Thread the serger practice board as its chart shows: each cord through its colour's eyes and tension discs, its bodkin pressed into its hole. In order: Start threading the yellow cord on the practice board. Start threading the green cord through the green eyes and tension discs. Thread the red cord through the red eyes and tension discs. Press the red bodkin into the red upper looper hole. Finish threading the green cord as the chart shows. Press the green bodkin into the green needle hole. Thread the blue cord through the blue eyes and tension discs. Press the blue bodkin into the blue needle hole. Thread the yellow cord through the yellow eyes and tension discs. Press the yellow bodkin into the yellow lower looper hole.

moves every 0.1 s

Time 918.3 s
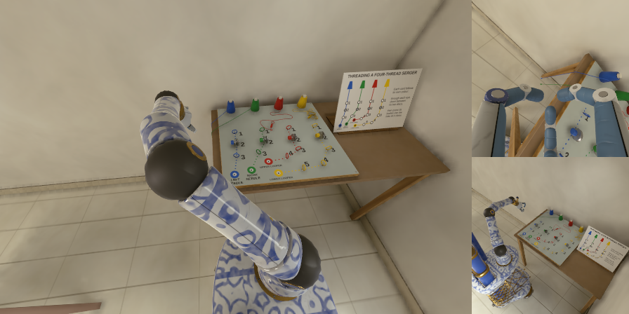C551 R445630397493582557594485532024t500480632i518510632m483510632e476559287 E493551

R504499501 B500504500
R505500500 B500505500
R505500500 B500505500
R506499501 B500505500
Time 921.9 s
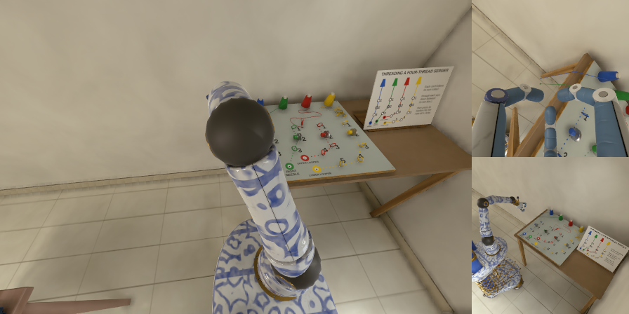C551 R491629402493582557594486532024t500480632i518510632m483510632e502545293 E493551

R518499502 B500517500
R518500502 B500517500
R518500502 B500518500
R518500502 B500518500
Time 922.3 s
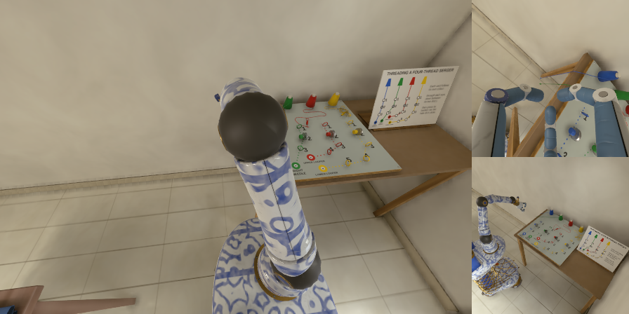C551 R499629403493582557594486532024t500480632i518510632m483510632e506543294 E493551

R517500502 B500517500
R518500502500501499500 B500517500
R518499502 B500518500
R517499502500500500500 B500518500
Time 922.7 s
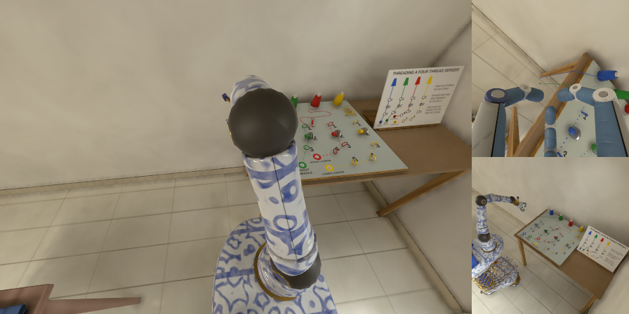C551 R507629404494582557594485532024t500480632i518510632m483510632e510542295 E493551

R518500503 B500518500
R519500503 B500517500
R517500502 B500517499
R518500502 B500518499
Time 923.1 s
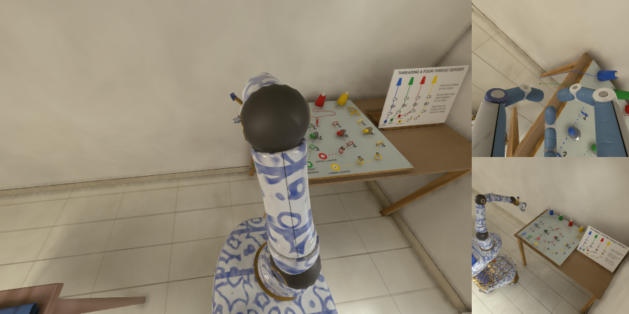C551 R514630405493582557594485532024t500480632i518510632m483510632e514542296 E493551

R518500502 B500518500
R517499502 B500517500
R518499502 B500517500
R517500502 B500517500
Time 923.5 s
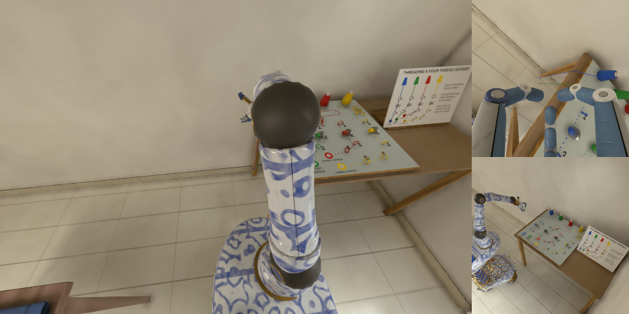C551 R522630405493582557594485532024t500480632i518510632m483510632e518541298 E493551

R516500502 B500517500
R517499502 B500517500
R517500502 B500517500
R516500502 B500516500
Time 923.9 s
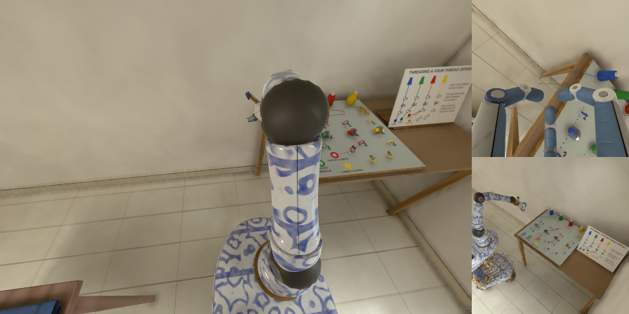C551 R529630406493582557594485532024t500480632i518510632m483510632e521541299 E493551

R517500502 B500516500
R517500501 B500516500
R515500501 B500516500
R515499502 B500515500
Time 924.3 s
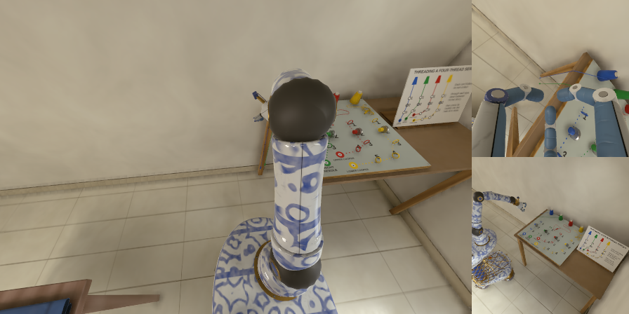C551 R536629407493582557594485532024t500480632i518510632m483510632e524542301 E493551

R515500502e502501504 B500515500
R516500502 B500515500
R514500502 B500515499
R514500502 B500514499
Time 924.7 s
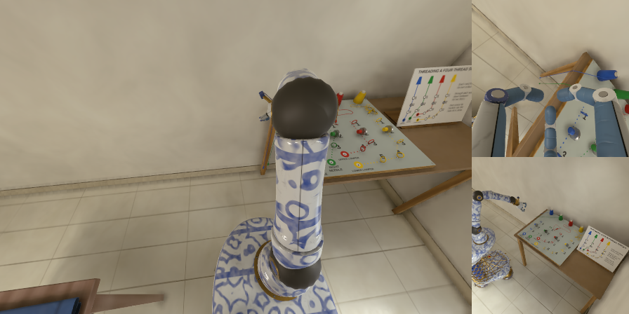C551 R543630408493582557594485532024t500480632i518510632m483510632e525542302 E493551

R514500501 B500514500
R514499501 B500514500
R513499502 B500513500
R514500502 B500512500
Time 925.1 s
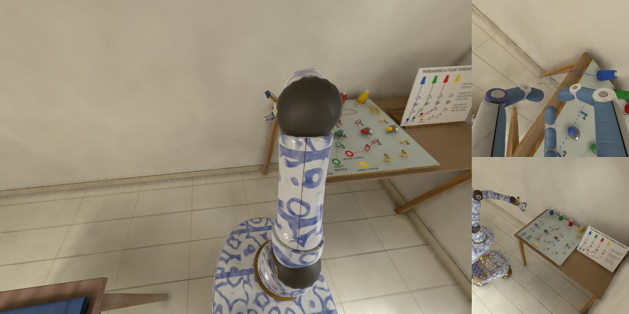C551 R549630408493582557594485532024t500480632i518510632m483510632e528543304 E493551

R513500501 B500512500
R512500501 B500512500
R511500501 B500512500
R511500502 B500512500
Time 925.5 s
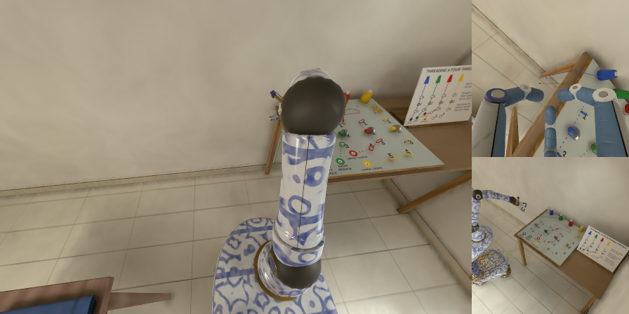C551 R554630409493582557594486532024t500480632i518510632m483510632e530544305 E493551

R510500501 B500511500
R511500501 B500510500
R511499501 B500510500
R510499501 B500510500
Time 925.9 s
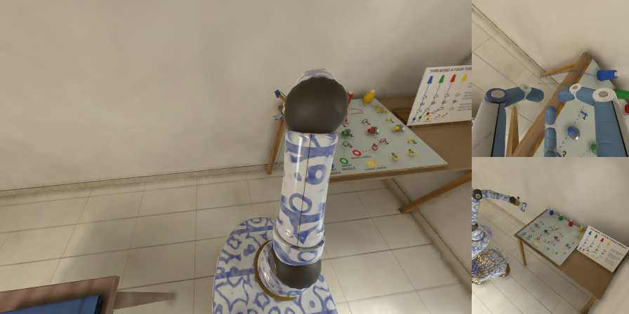C551 R558630409493582557594486532024t500480632i518510632m483510632e532544307 E493551

R509500501 B500509500
R508500501 B500508500
R508500501 B500508500
R508500501 B500508500
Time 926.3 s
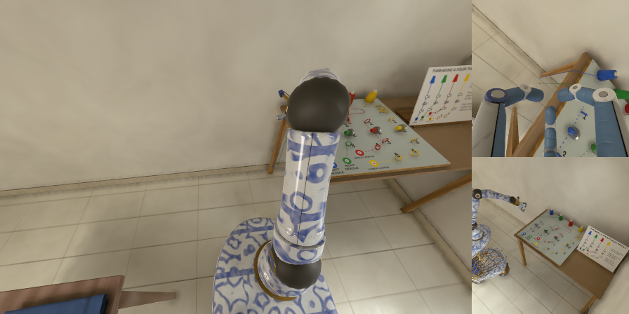C551 R562630410493582557594486532024t500480632i518510632m483510632e533545308 E493551

R507500501 B500507500
R506500501 B500506500
R506500500 B500506500
R505499500 B500506500
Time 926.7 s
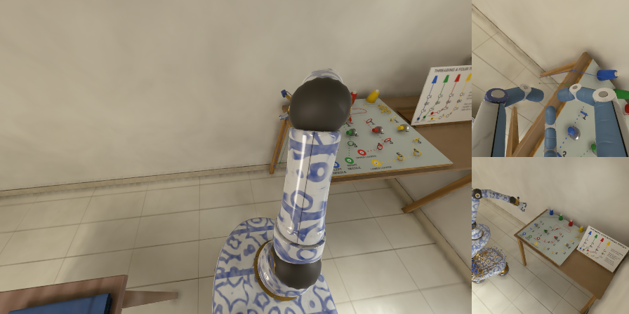C551 R565630410493582557594486532024t500480632i518510632m483510632e534546309 E493551

R505499501 B500505500
R505500501 B500504500
R504501500 B500504500
R503500500 B500503500
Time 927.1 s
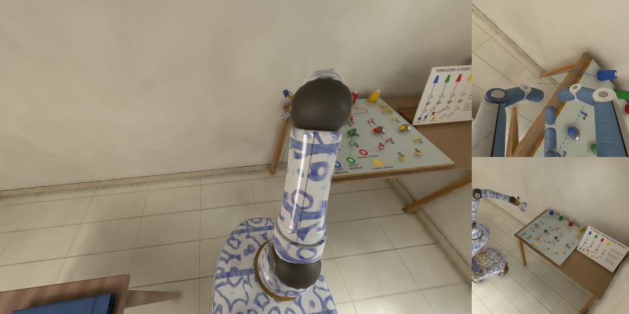C551 R567630410493582557594485532024t500480632i518510632m483510632e535546309 E493551

R503500500 B500503500
R503500501
B500502499
R501500500
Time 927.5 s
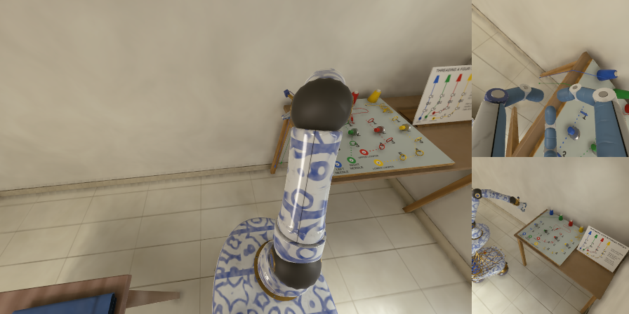C551 R567630410493582557594486532024t500480632i518510632m483510632e535546310 E493551

hold
hold
hold
R500499500
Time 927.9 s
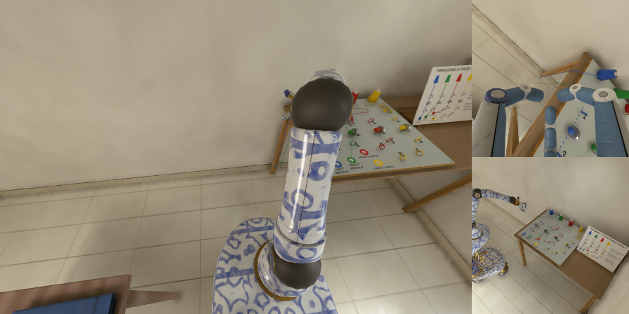C551 R567630410493582557594485532024t500480632i518510632m483510632e535546310 E493551

hold
hold
hold
hold
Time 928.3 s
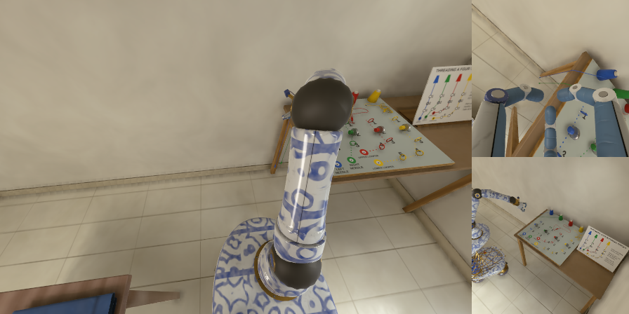C551 R568630410493582557594485532024t500480632i518510632m483510632e535546310 E493551

hold
hold
R499500491499502499500
R498499481497504497500t500502499i497499498m503498498
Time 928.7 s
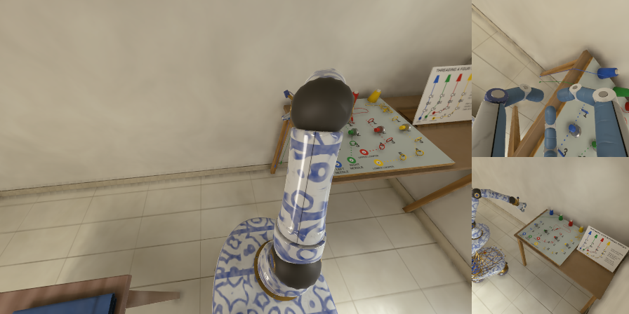C551 R567630408495583556594485530024t500480632i518510632m483510632e535546308 E493551

R497498471495505496500t500500501i500501500m499500500
R496499464494507495500t500502499i497499499m502498499
R496499461494508494500t500500501i500500501m499500501
R496499463494508494500
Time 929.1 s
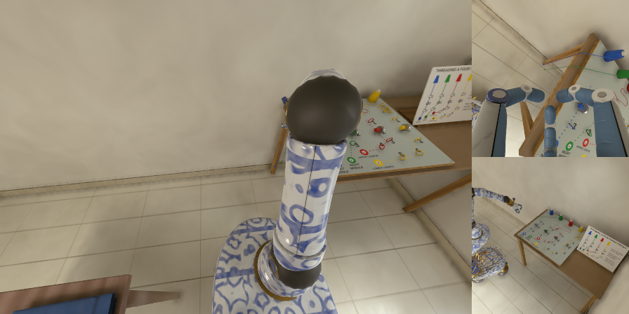C551 R566629392507587550595480522021t500481632i516509632m484509632e529540298 E493551

R497499471495506495500i501500501
R497499479496504497500
R499500489498503498500
hold
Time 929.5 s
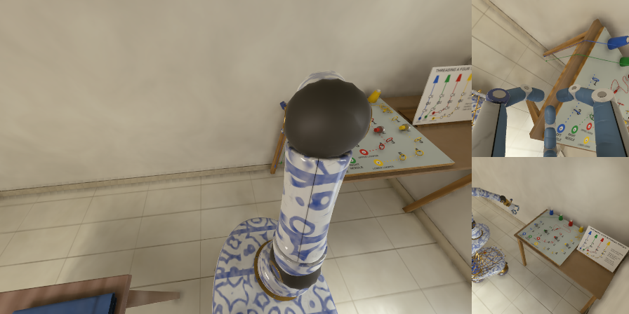C551 R565629385513588546596476518022t500481633i516509632m483509632e527537290 E493551

hold
R500500499499500500500
hold
hold
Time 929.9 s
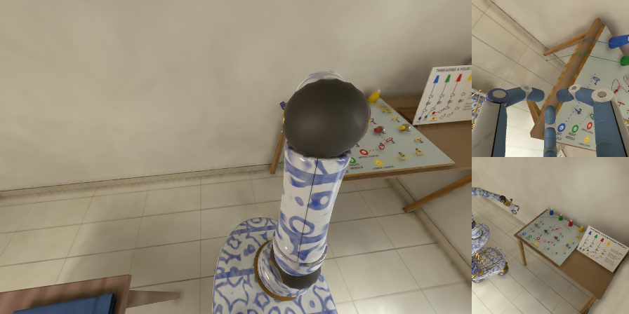C551 R565629384513588545596477518022t500481633i516509632m483509632e526537290 E493551

hold
hold
hold
Re509498497
